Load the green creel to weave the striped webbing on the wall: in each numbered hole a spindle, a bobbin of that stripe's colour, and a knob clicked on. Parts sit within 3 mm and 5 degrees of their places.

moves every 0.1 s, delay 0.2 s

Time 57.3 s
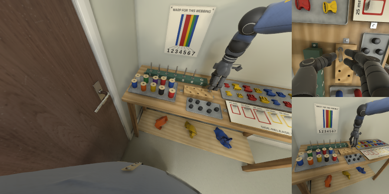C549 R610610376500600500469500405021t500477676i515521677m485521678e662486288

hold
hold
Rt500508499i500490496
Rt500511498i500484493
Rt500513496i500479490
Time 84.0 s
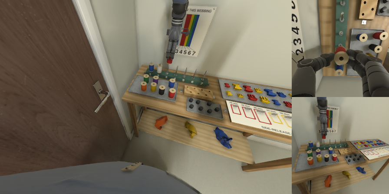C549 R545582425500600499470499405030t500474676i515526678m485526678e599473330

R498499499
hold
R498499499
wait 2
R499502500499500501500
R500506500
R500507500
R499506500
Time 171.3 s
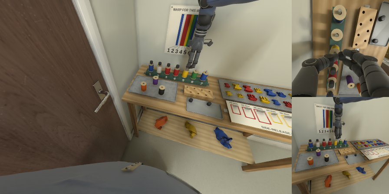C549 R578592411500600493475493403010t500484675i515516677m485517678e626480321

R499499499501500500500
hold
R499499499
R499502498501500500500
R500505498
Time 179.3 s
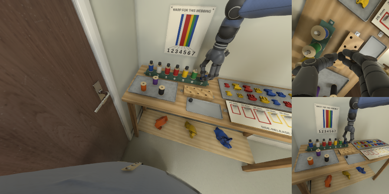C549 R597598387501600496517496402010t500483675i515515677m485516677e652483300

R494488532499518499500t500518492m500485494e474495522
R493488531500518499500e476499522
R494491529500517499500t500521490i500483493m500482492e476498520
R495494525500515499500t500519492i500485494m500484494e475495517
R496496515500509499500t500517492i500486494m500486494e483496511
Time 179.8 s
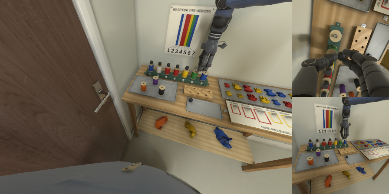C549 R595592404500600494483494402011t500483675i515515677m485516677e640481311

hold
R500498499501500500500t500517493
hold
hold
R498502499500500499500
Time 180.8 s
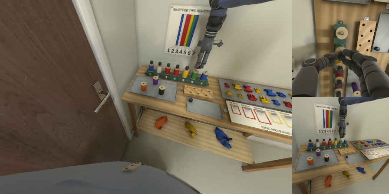C549 R594594410501600494469494405011t500483676i515515677m485516677e633480316

R499509499
R499511499
R499513499
R499514499t500519492i500485494m500485494
R499514499t500521490i500483493m500483494
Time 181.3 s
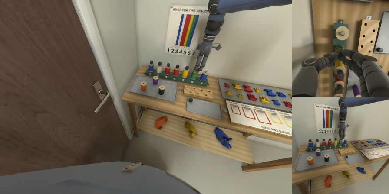C549 R594599410501600494469494405011t500483676i515515677m485516677e634483317

R499512499t500524488i500481492m500481493
R499505499t500525488i500480492
R499497499
R499491499m500480492e497495499
R499487499
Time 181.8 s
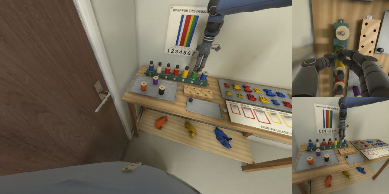C549 R594599411501600494469495405010t500483675i515515677m485516677e634484319

R498487498t500522489i500481492m500482493
Rt500522490i500482493m500483494
Rt500517492i500486494m500487495
hold
Rt500520491i500483493m500484494
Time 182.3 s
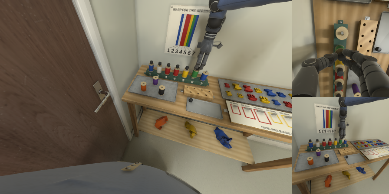C549 R594595410501600494469494405010t500483675i515515677m485516677e633481316

Rt500523489i500481492m500482493
Rt500520491i500484493m500485494
R499503499t500508497i500494498m500494498
R499508499t500499500i500501500m500501500
R499507499t500498500i500502500m500502500
Rt500497500i500503500m500503500
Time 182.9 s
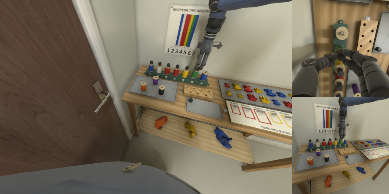C549 R594596410501600494469494405011t500483675i515515677m485516677e634481317

R498496499t500496500i500504500m500504500
R498495499t500490500i500511500m500509500
R498486499t500492500
R498477498500499500500
R495477490500495500500t500498501
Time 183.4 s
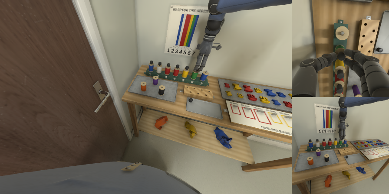C549 R594598410501600494469494405023t500476676i515521678m485522677e634482317

R492485479500490500500m500501501
R490494471501485501500e510490484
R488501468501482501500
R487506467501481501500
R487509466500482501500
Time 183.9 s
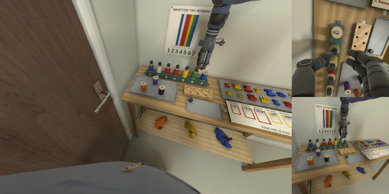C549 R591590403501600495482495402035t500470677i515528678m485528678e636476311

R487511466501482501500
R487511466501482501500
R487512466501481501500e512501488
R487514466500481501500e510501490
R487515466500482501500e511504491
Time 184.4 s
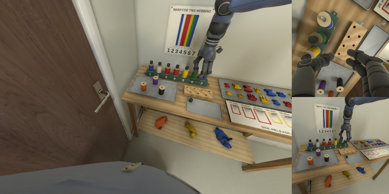C549 R585595385502600498517497401035t500470677i515528678m485528678e644474302

R487516467500482501500e513505491
R488518466501481501500e512507493
R488521467501482501500e512509495
R489525472500485501500e510513500
R491526479500489501500e507515504
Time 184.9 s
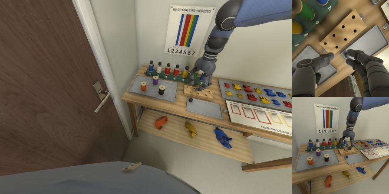C549 R579605368501600500550499413035t500470677i515528678m485528678e649475297

R495518488500494501500e505511503
Re504505500
hold
hold
R499507499t500504500i500498501m500496500
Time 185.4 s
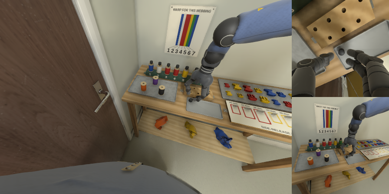C549 R576615359500600500564500423035t500470677i515528678m485528678e651479298

R500515499t500506500i500496501m500494500
R500517500i500495500m500494500
R499513500t500506500i500494500m500494500
R498510499t500505500i500494500m500494500
R498506499t500505500i500495500m500494500e506514504
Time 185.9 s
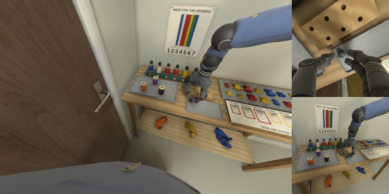C549 R576620359500600500564500423026t500475677i515525678m485523678e652482300

R499502499t500505500i500494500m500494500e506512502
Rt500502500i500494500m500497500e503508502
Rt500500499i500494500m500499499
R499500499t500502499i500499499m500497499
R499490499t500512495i500492496m500490496e505506497
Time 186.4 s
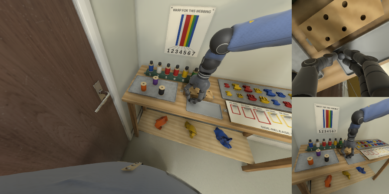C549 R576623359499600501564501423015t500480677i515517679m485517679e653486302

R501477501499501499500t500523491i500485493m500482493e505500493
R506470509499506499500t500529486i500479491m500477490e503492491
R511470518499511499500e500490493
R516475525499515499500e499493496
R519479528499517499500i500480491e499496498
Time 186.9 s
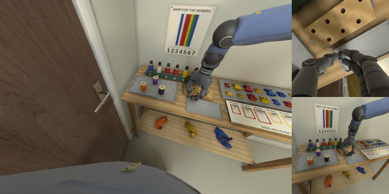C549 R577615361500600500561500421010t500483676i515515677m485515678e654485299

R521481529499518499500e498497501
R520482529499518499500e497498503
R520483528499518499500t500514493i500488495m500486494e495499505
R519484528499518499500e493498506
R515487523500514499500t500493506i500504504m500503504e491494505
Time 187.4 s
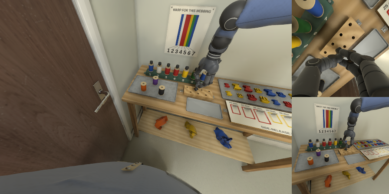C549 R587605375500600498534498406000t500496670i515505674m485505674e653482298

R507492511500507499500i500503504m500502504e494496504
Rt500496504i500502503
Rt500500501i500499500m500498499
R499499499500500500500t500511495i500491496m500491495
R496502499501500500500t500506496i500495497m500495496
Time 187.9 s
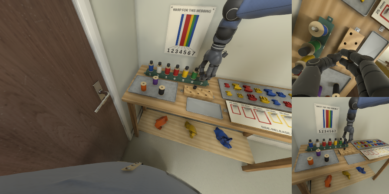C549 R594600384500600496515496401000t500491676i515508678m485507678e650480299

R493507497502500500500t500494500i500507500m500508500
R491510496502499500500t500482502i500518502m500518502
R490511496503499500500t500481502i500519502m500520502
R492507497
hold
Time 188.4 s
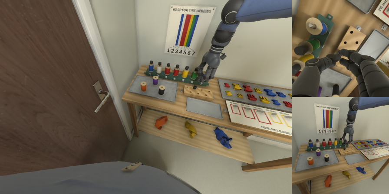C549 R592603383500600498515498401002t500487675i515512677m485511677e651481300

R498499499
hold
hold
R499508499
R499521499
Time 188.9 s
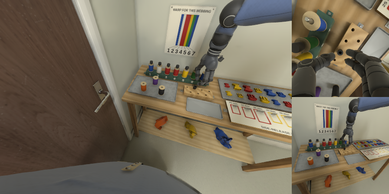C549 R590605383500600500516500401029t500473676i515525678m485526678e652483300

R499526499
R498523500e501512508
R498516499
R499510499
R499505499
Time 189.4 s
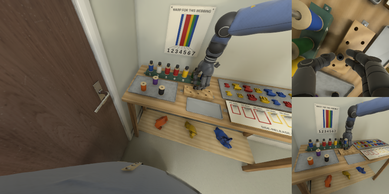C549 R590616383500600500516500401030t500473676i515525678m485526678e652488303

R499503499
hold
R498500499
hold
hold
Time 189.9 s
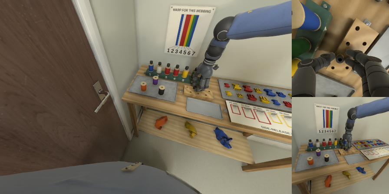C549 R590619383500600500516500401030t500473676i515525678m485526678e653490304

R499499500t500501500i500499500m500498500
Rt500504500i500495500m500495500
hold
Rt500504500i500495500m500495500
Rt500504500i500495500m500495500
Rt500504500i500496500
Rt500499500i500499500m500499500
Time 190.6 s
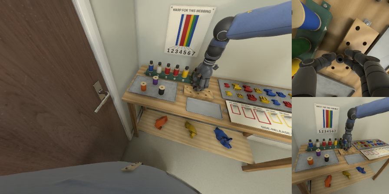C549 R590619383500600500516500401021t500477676i515521678m485521678e653490304

Rt500503499i500499499m500497499
Rt500506497i500496498m500494497
Rt500509497i500495498m500493497
hold
Ri500497499m500492497
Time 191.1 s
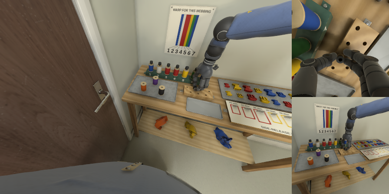C549 R590619383500600500516500401016t500480676i515517677m485519678e653490304

Rm500491497
hold
Ri500499500
R499497499
R499495499
R499493499
R498492499
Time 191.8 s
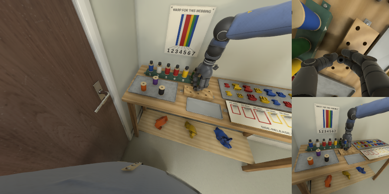C549 R590619383500600500516500401012t500482675i515512676m485520678e653490304

R498491500
R499490500
R499488499
R499487499
R499485499
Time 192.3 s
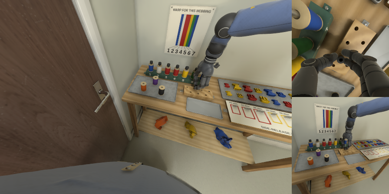C549 R590615383500600500516500401012t500482675i515512676m485520678e653488303

R499484499
R499482500
R499480500e497490495
R499484500
R498491499
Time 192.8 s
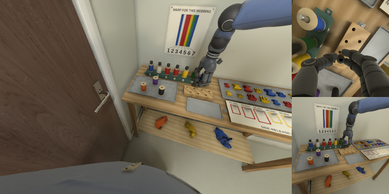C549 R590608383500600500516500401012t500482675i515512676m485520678e652484301

hold
hold
R500499499500505500500
R501498498500511500500
R501497497500515500500
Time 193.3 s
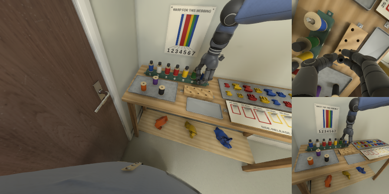C549 R590603383500600500516500401012t500482675i515512676m485520678e651481300

R501497497500516500500
R500497497500517500500
R501498497500517501500
R502498497499518503500e510508494
R502497497499518505500
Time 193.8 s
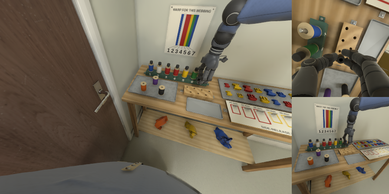C549 R591603382499600500490500401012t500482675i515512676m485520678e654484298

R502497498500517506500
R502498498500517506500
R502498497499517507500
R501498497498517508500m500490497
R502498497498517508500e517515486
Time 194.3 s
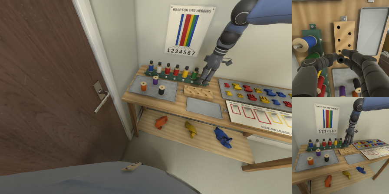C549 R593602381491600501459497409012t500482675i515512676m485520678e661489293

R502498497497516508500
R502498497497516509500
R502499497497516510500
R503499497496516510500
R502498498496515509500
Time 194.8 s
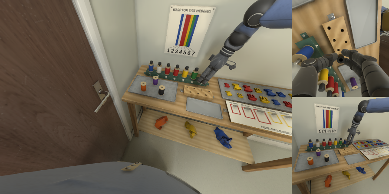C549 R594602380476597502434485426011t500482675i515512676m485519678e670497286

R501499498495515509500
R502500497495515510500
R502500497494514511500e515520483
R503500497494514511500
R502500497494514510500
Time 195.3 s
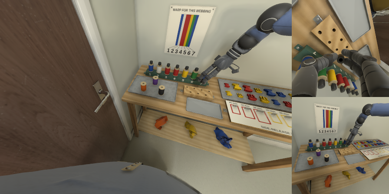C549 R595602379460592503420467450011t500482675i515512676m485519678e678507278

R502500497493514510500
R502500498493513511500
R502501498492512511500
R502501497492512511500
R502501497491512511500
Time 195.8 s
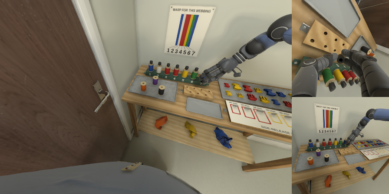C549 R596603378444583504419447476011t500482675i515512676m485519678e684517270

R502502497491512511500e508519487
R502502498491511511500
R501502497490511511500
R501502497490510511500
R502501497490510511500
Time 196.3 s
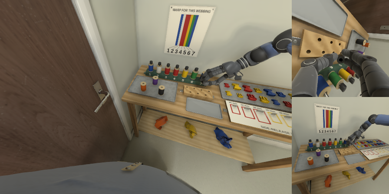C549 R597604377430571505429430503011t500482675i515512676m485519678e688527263

R502502498489510511500
R502503497489509510500
R501502497489508510500
R501502497489508510500i500499500m500489496
R501503498488508510500
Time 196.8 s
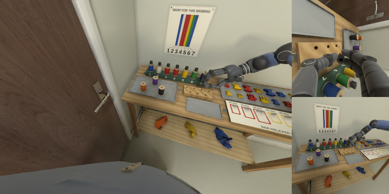C549 R598605376418557507447421530011t500482675i515512676m485519678e691538258

R502503497488507510500
R501503498488507510500e503516493
R501503498488506510500
R501503497487506510500
R501503497487506509500
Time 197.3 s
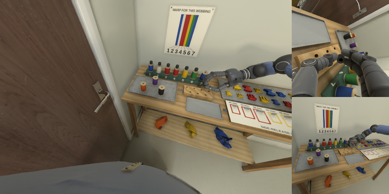C549 R599607375410543507467422553011t500482675i515511676m485519678e693547254

R501504497487505508500
R501503498488504508500
R501503498487504508500
R501503497487504508500
R500503497487504507500
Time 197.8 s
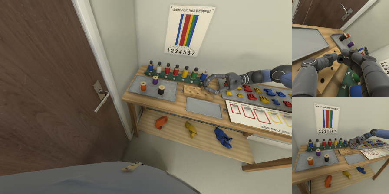C549 R600609374405530507485434573011t500482675i515511676m485519678e693555251

R500503498488504507500
R501503498488503507500e500511498
R501503498488502506500
R501502498489502505500
R500502498490502504500
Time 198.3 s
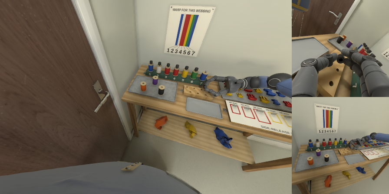C549 R601611373402519508498452588011t500482675i515511676m485519678e693563248

R500502497491502503500
R499500498494501502500
hold
hold
R499498500
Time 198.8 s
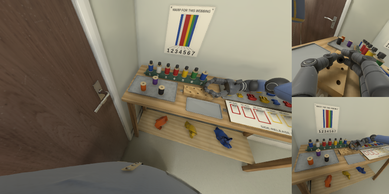C549 R602613372401514508503468595011t500482675i515511676m485519678e693567247

R499499500500500500500
R498504500495501501500
R497509501490502501500
R498510500490501501500
R499508500493501500500
R499506500
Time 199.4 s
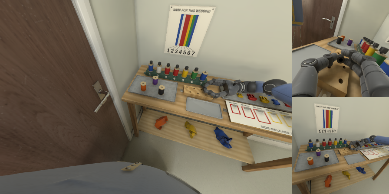C549 R602615373401513509505477597011t500482675i515511676m485519678e692569248

R498503499
R498501499
hold
hold
hold
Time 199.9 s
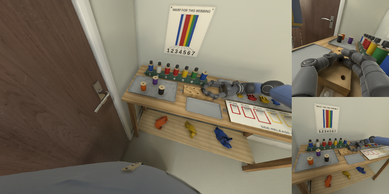C549 R601618373401514509506481598011t500482675i515511676m485519678e692570248

R499498499t500503499m500494498
R499497499t500499500m500499500
Rt500498500i500502500m500502500
Rt500498500i500503500m500503500
Rt500497500i500505500m500504500
R499498500t500494500i500510501m500506500
R499497499i500511502m500504500
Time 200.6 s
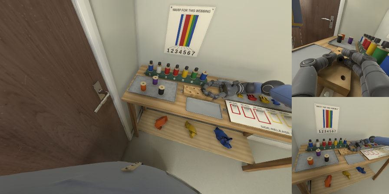C549 R602618373401514509506481598015t500479676i515512676m485521678e692570248

R499495499t500496501i500509502
R499491499t500498501i500506502m500501500
R498488500500500499500
R497487500501499494500t500499500
R497487500501499488500i500501500
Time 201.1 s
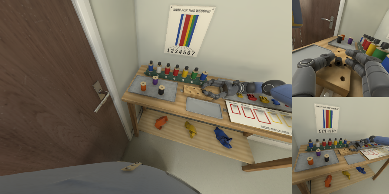C549 R602616373401514509506481598030t500473676i515524678m485526678e692569248

R496487500501499483500
R496488499501499481500
R496489499501499481500
R497490500501499481500e499469512
R496491500501498481500
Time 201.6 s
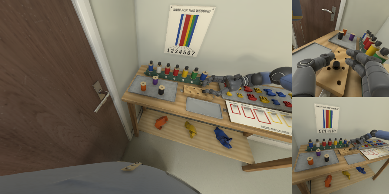C549 R601611373406534508501479598032t500472676i515526678m485526678e693558250

R496491500500498481500
R496493499499498481500
R496493499500498481500
R495493500500498481500
R495493499500498481500
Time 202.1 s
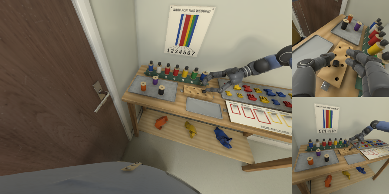C549 R600608373423563507491479597032t500472676i515526678m485526678e692544257

R495494500499498481500e490472524
R495495500499498481500
R495495500499498481500
R495496499499498481500e485469526
R495496499499498481500e481461527
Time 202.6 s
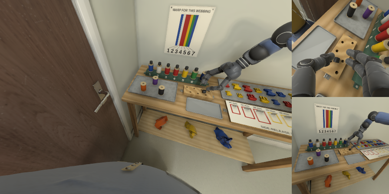C549 R599606373448585504482484597032t500472676i515526678m485526678e687531268

R495496500499498481500e477456528
R494497500499497481500e474456529
R494497500499497481500e471455529
R495497500499497483500e469456527
R495497499499497485500e469460524
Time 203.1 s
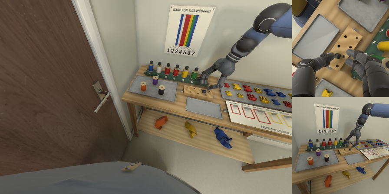C549 R599605373479598502474493596032t500472676i515526678m485526678e677510282

R497498499499498490500e480476515
hold
hold
hold
hold
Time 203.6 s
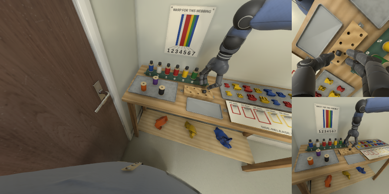C549 R599605373500600500470500595032t500472676i515526678m485526678e665494291

hold
R497498499
R497498499
hold
hold
